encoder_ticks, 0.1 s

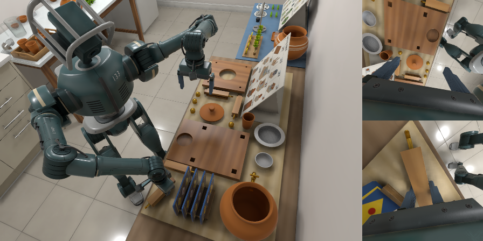R joints 101 7 -126 83 -72 58 -31, 475 -20 30, 0 0 -100, -99 -14 0, 32. L joints 129 67 -97 117 -62 109 -4, 342 289 327, -1 0 -100, -85 -53 1, 110. Torso joints 388. Base. Camera 869 -126 955, -54 33 -78, 61 78 -9
3200,2127,614,2989,1231,2706,1696,32,3513,2805,950,3374,1342,3285,2000,110,388,0,0,2048

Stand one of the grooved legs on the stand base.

3234,2151,641,3010,1263,2731,1719,0,3514,2804,950,3374,1343,3285,2000,110,388,0,0,2048
